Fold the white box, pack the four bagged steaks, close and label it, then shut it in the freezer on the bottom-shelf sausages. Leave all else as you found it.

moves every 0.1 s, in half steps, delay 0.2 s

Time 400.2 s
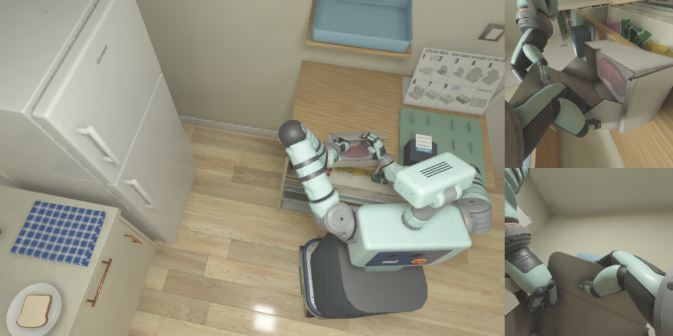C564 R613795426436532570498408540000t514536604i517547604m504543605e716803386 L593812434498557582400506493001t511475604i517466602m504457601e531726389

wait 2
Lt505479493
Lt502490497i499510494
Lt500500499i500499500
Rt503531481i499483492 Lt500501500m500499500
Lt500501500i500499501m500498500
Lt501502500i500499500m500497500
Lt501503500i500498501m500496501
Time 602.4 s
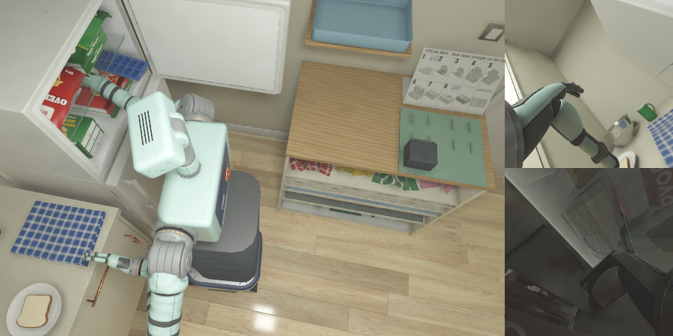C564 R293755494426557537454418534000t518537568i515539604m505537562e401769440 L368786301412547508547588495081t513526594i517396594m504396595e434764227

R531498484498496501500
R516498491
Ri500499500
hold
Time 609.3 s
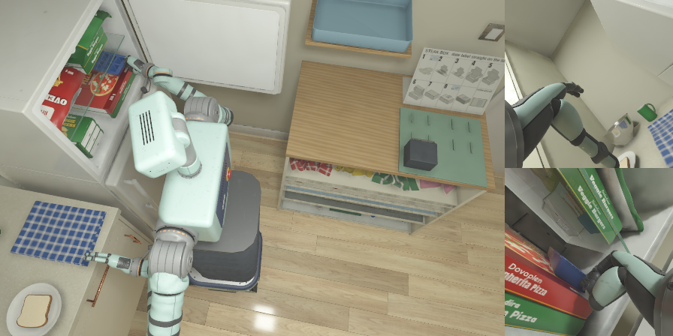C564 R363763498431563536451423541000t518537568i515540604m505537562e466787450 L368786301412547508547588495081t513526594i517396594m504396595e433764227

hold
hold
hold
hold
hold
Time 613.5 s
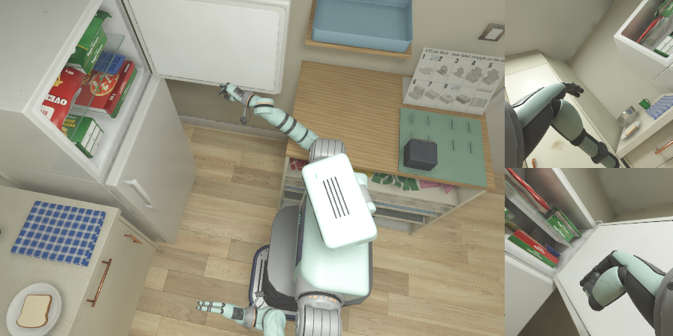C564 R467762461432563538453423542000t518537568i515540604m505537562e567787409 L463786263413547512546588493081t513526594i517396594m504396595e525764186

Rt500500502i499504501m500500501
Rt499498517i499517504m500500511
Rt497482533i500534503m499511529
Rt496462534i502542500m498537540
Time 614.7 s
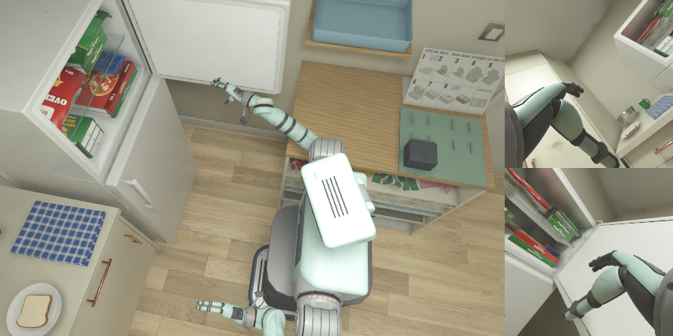C564 R466763461432563538453423542081t513490603i517589604m504589606e567787409 L463786264413547512546588493081t513526594i517396594m504396595e525764186

R541510489480512501500
R555514485473516502500
R560514481470520502500
R561516482470520502500
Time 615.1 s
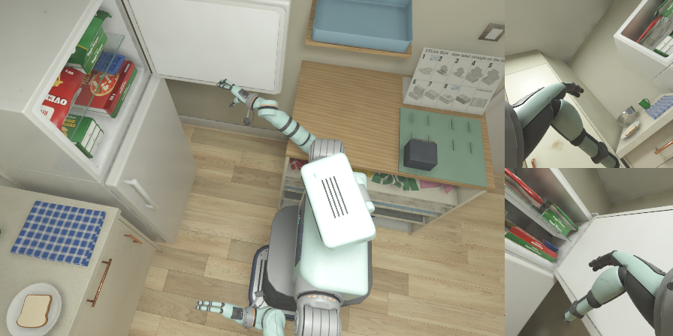C564 R475765459434567535458429557081t513490603i517589604m504589606e569791402 L463786264413547512546588493081t513526594i517396594m504396595e525764186

R560516484470518502500
R561516482469520503500
R562518484469520503500
R561518485470518502500
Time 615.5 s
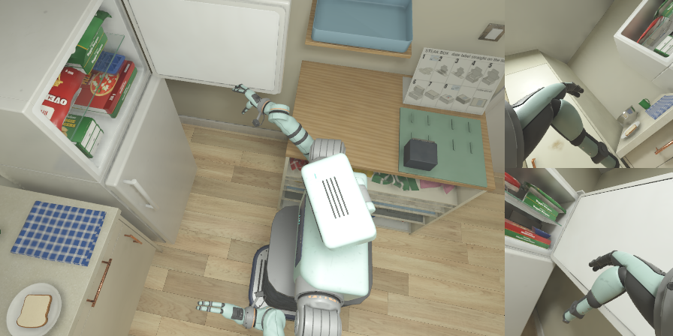C564 R489769455438573528469445577081t513490603i518589604m504589606e573794392 L463786263413547512546588493081t513526594i517396594m504396595e525764186

R561516488472518508500e536498472
R563514494475516516500e564486477
R564514498477514522500e583474477
R564512501479514525500e585466473
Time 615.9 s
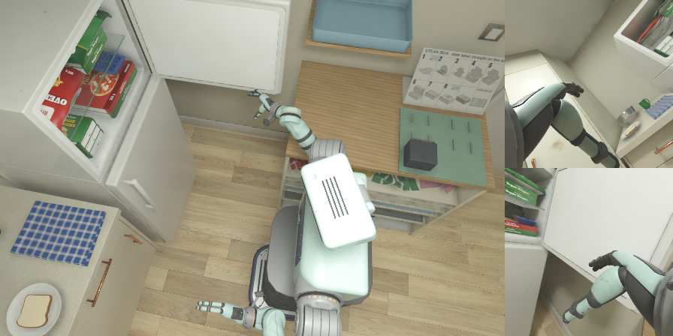C564 R503774452436574520484461591081t513490603i518589604m504589606e582794385 L463786263413547512546588493081t513526594i517396594m504396595e525764186

R564510504482514526500e579464467
R564510504481514527500e563470457
R562512502481514527500e544478450
R561510504481514527500e533482449
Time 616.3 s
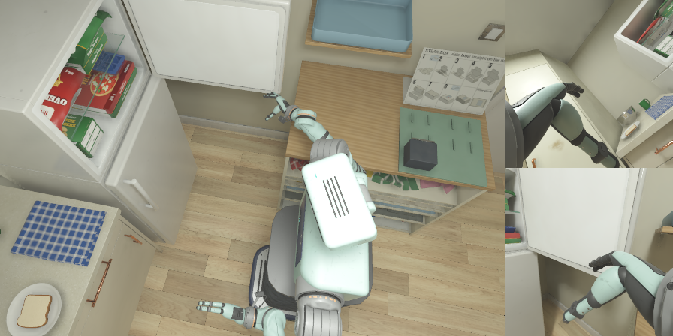C564 R517776453424563517500475597081t513490603i518589604m504589606e599787377 L463786263412547512546588493081t513526594i517396594m504396595e525764186

R561510504481514527500
R562510505481514527500
R557510512484512524500
R549508521487510519500
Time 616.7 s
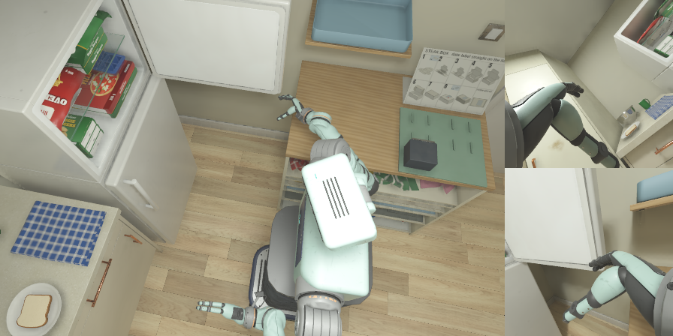C564 R531778454414548517514491599081t513490603i518589604m504589606e606782366 L463786263413547512546588493081t513526594i517396594m504396595e525764186

R536506540490508513500
R521504558
R510502568
R509500569
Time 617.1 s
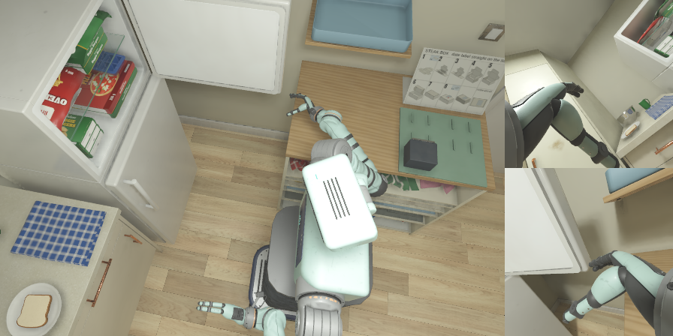C564 R539779462410540518520500598081t513490603i518589604m504589606e611778370 L463786263412547512546588493081t513526594i517396594m504396595e525764186

R509500569
R509500569
R509500560
R508500546
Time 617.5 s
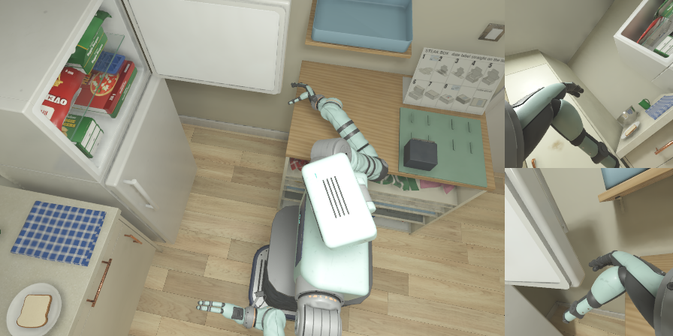C564 R541780478410540518520500598081t513490603i518589604m504589606e612774384 L463786264413547512546588493081t513526594i517396594m504396595e525764186

R503500529
R499498511
hold
hold
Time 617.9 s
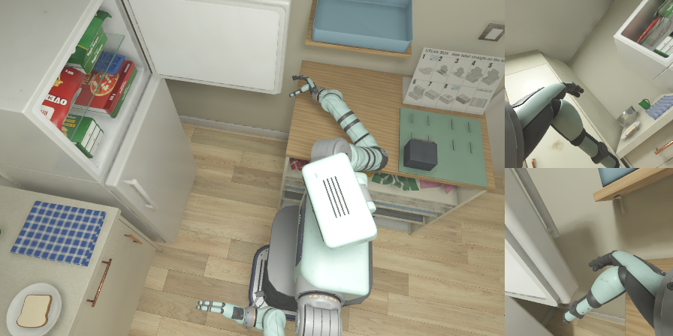C564 R543780485410540518520500598081t513490603i518589604m504589606e612772390 L463785264413547512546588493081t513526594i517396594m504396595e525764186

hold
hold
hold
R496500501
hold
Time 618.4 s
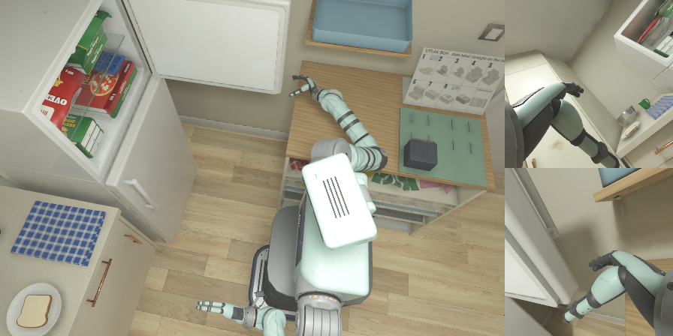C564 R543780485410540519520500598081t513490603i518589604m504589606e612772390 L463786263413547512546588493081t513526594i517396594m504396595e525764186

hold
hold
R487496500
R477496504
R467498507
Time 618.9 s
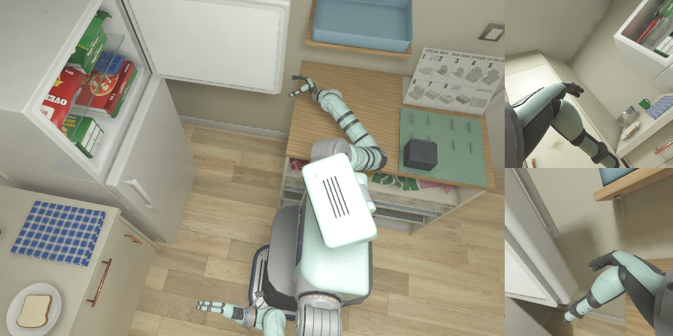C564 R542781485410540519520500598081t513490603i518589604m504589606e611773390 L463786264413547512546588493081t513526594i517396594m504396595e525764186

R460498508
R455498509
R455498509
R458498509
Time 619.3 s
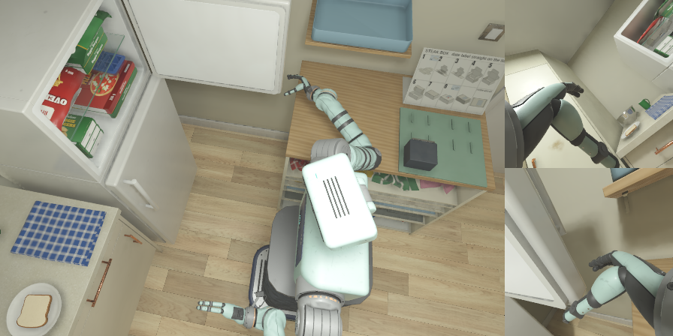C564 R535781486410540519520500598081t513490603i518589604m504589606e605777393 L463786264413547512546588493081t513526594i517396594m504396595e525764186

R460496508
R465496506
R474496504
R483498501
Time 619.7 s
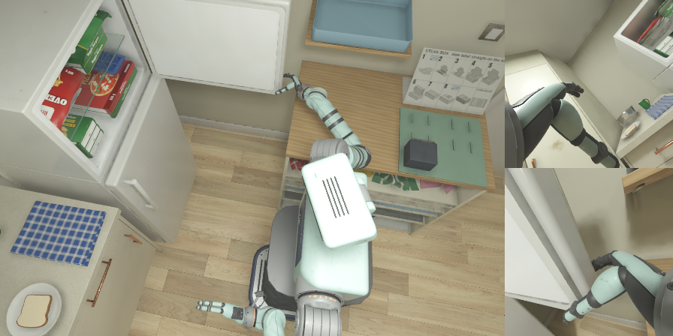C564 R526781488410540519520500598081t513490603i517589604m504589606e598781397 L463786264413547512546588493081t513526594i517396594m504396595e525764186

hold
hold
R499496498
Ri501500500
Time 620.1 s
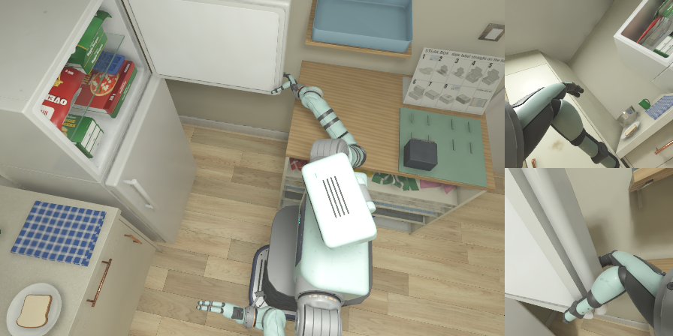C564 R523780489410540519520500598081t513490603i517589604m504589606e597781398 L463786264413547512546588493081t513526594i517396594m504396595e525764186

hold
R496498485
R491498458500496500500
R486498431500492500500
R481496409500488500500
R476496400500484500500
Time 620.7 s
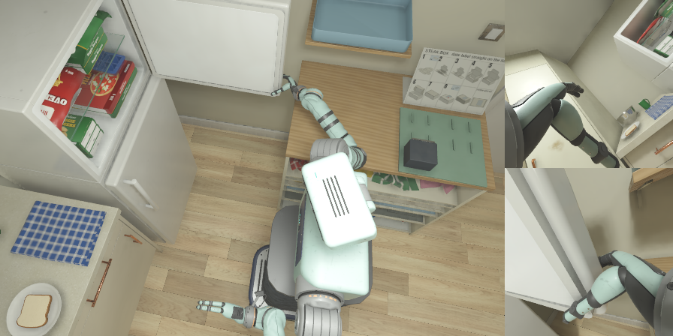C564 R523781483410540517518500598081t513490603i518589604m504589606e598783392 L463785264413547512546588493081t513526594i517396594m504396595e525764186

R474496401500478500500i499500500
R474496404500476500500i499501500
R471498404500474500500
R465498406500474500500
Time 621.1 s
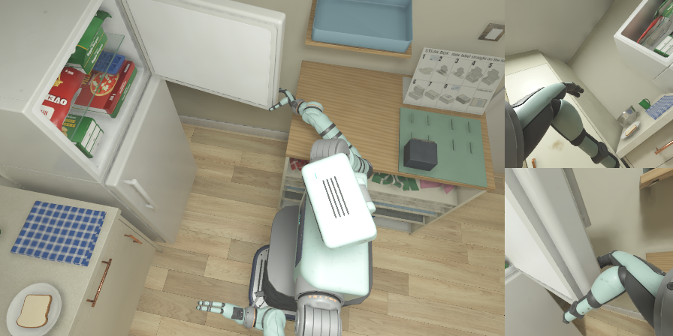C564 R518780461409541505506500600081t513490603i518589604m504589606e604782380 L463786263413547512546588493081t513526594i517396594m504396595e525764186

R458498410500474500500e529478488
R453498411500472500500
R452498412500472500500
R447498416497474500500i501500500
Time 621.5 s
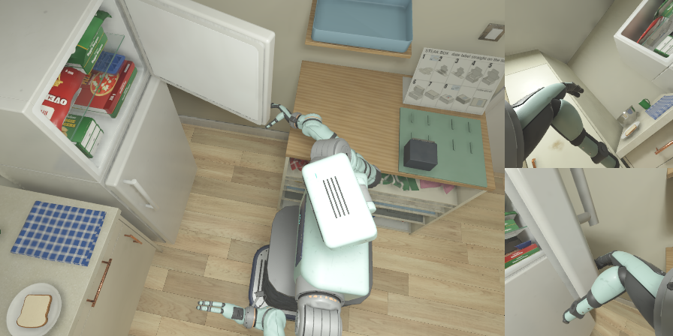C564 R510780439409541489487499599081t513490603i517590604m504589606e609779376 L463786263413547512546588493081t513526594i517396594m504396595e525764186

R441498419497476500500e489506509
R437498422500476500500i501499500e484510519
R434498428500476500500e470520520
R431498430500478500500e456532516
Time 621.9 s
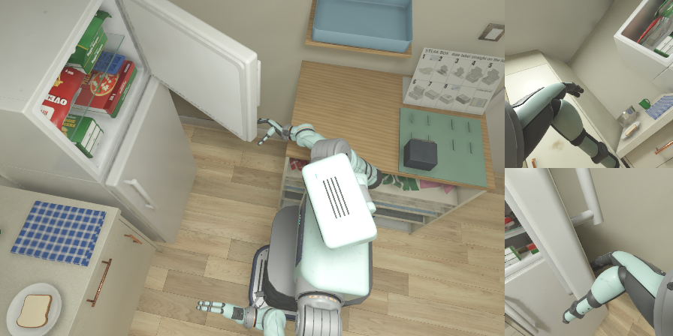C564 R499780420413540472470500595081t513490603i518589604m504589606e606781376 L463785263412547512546588493081t513526594i517396594m504396595e525763186

R430498433500480500500e449534514
R429498437499480498500e439536515
R422498443499480498500i501503499e429536518
R418498446500482500500e428528535
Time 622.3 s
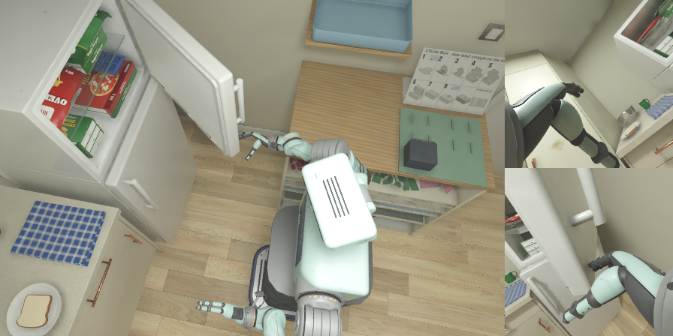C564 R484781404418540459455500589081t513490603i518587605m504589606e594789378 L463786263413547512546588493081t513526594i517396594m504396595e525764186

R416498448500484500500e423526536
R413498450500484500500i500503499e413526521
R412496454500486500500
R408496457500488500500i500502499
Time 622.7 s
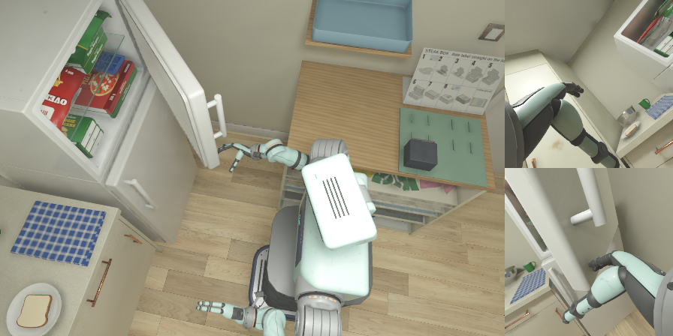C564 R467781391424540449444500583081t513489603i518588604m504589606e576796383 L463786263413547512546588493081t513526594i517396594m504396595e525764186

R404498461500488500500e406506522
R403498467500490500500e408496536
R404498471500490500500
R406498475500492500500
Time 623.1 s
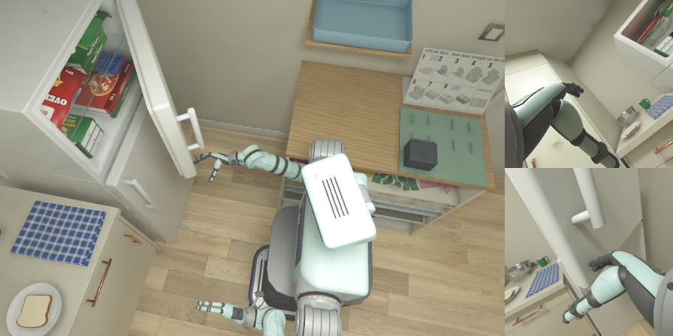C564 R446781381430540442436500577081t513490603i518589604m504589606e555798387 L463786263413547512546588493081t513526594i517396594m504396595e525764186

R401496479500494500500i500502499
R398496482500496500500
R396498486500496500500
R396498491
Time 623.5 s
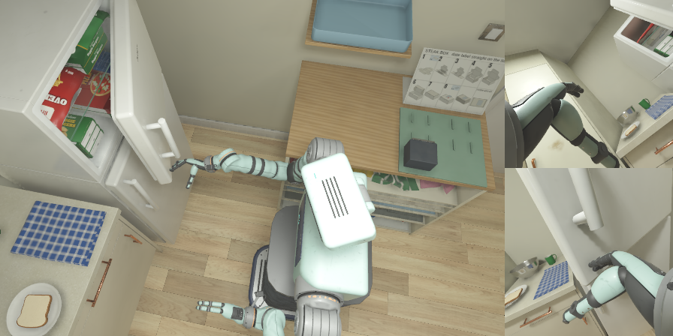C564 R424780375433540437431500573081t513490603i517587605m504589606e534794387 L463786263413547512546588493081t513526594i517396594m504396595e525764186

R397498496500500500500
R398498500500500500500
R400496503i501503499
R419496506
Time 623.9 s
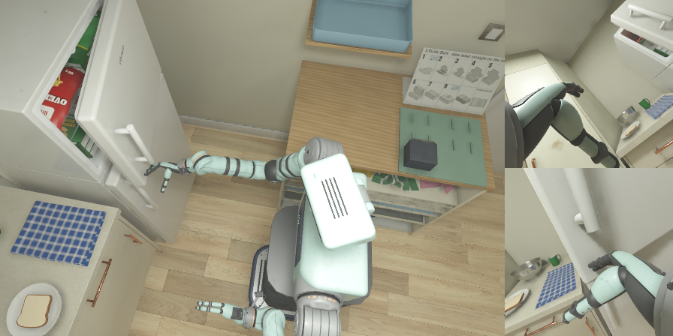C564 R400781372435541436430500571081t513490603i517586605m504589606e513785386 L463786263413547512546588493081t513526594i517396594m504396595e525764186

R446498507
R464496507i500503499
R474496506
R475498508
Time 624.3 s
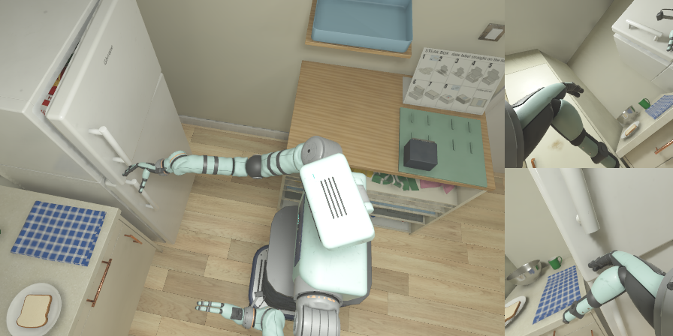C564 R383781372435541436430500571081t513490603i518587605m504589606e501776385 L462786263413547512547588493081t513526594i517396594m504396595e525764186

R474498506
R475496505
R478498505
R488498505
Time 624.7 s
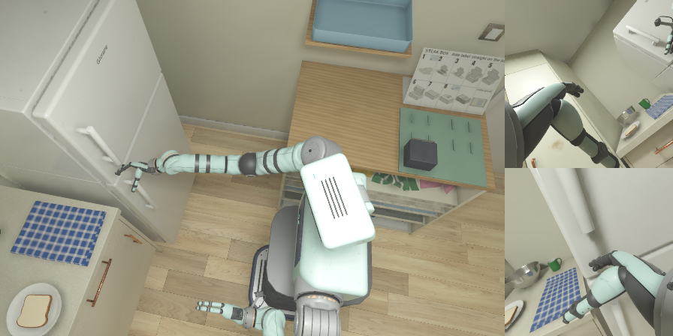C564 R377781373435540436430500571081t513490603i518589604m504589606e495770385 L463786263413547512546588493081t513526594i517396594m504396595e525764186

hold
R496498501i501505498
Ri502506498
Ri502507498
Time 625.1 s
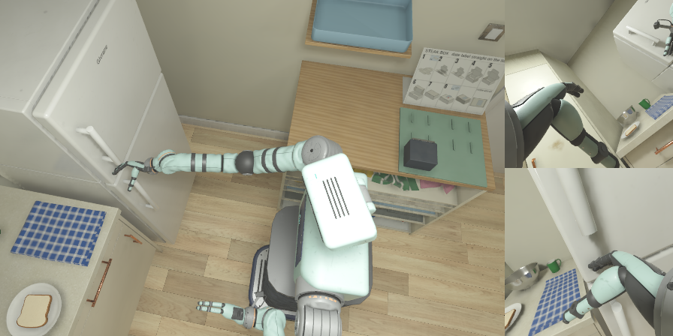C564 R375780374434540436430500572081t513490603i517585606m504589606e493768385 L463786263413547512546588493081t513526594i517396594m504396595e525764186

R507498496i502509497
R525500492i503510497
R548500488i502507497e542546506
R569496486i500499500
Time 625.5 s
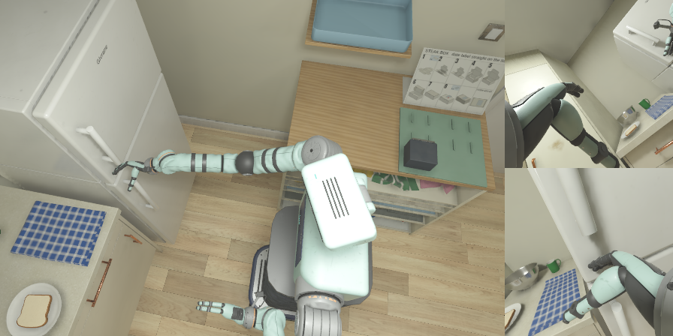C564 R376780373434541436430500572081t513490603i518590604m504589606e496771384 L463786263413547512546588493081t513526594i517396594m504396595e525764186

R582494485i499498501e566558507
R582494485e565548515
R581496484i499501500e564542511
R579500482e565540500
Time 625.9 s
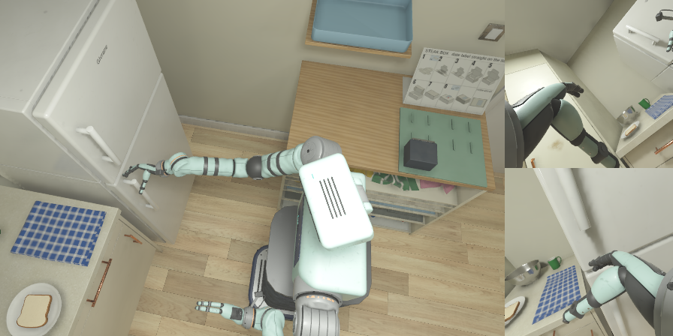C564 R391781370434541437431500572081t513490603i518589604m504589606e509783386 L463786263413547512546588493081t513526594i517396594m504396595e525764186

R571500485e559534495
R558498488e547526494
R540496492e531516497
Re514506501
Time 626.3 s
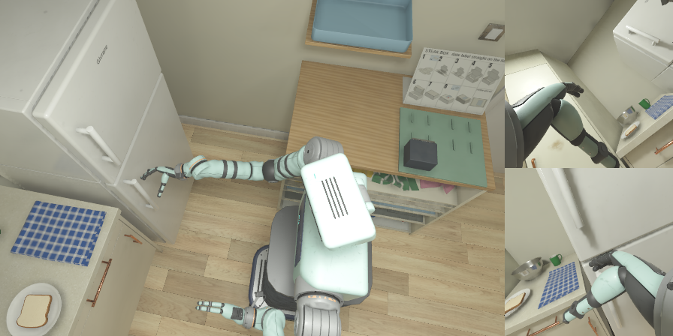C564 R407781367434541437430500572081t513490603i518589604m504589606e522790385 L463786263413547512546588493081t513526594i517396594m504396595e525764186

hold
hold
hold
hold
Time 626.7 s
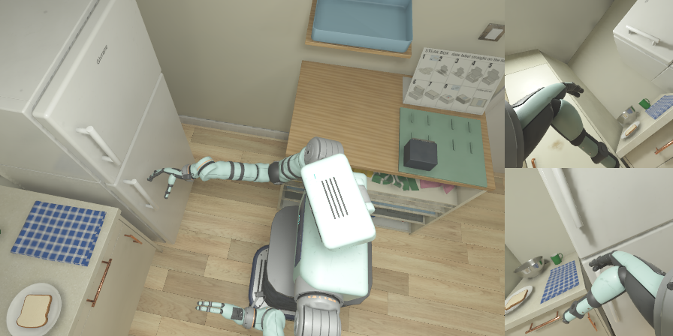C564 R410780366435541436430500572081t513490603i518590604m504589606e524791385 L463786263413547512546588493081t513526594i517396594m504396595e525764186

hold
R507496502
hold
hold
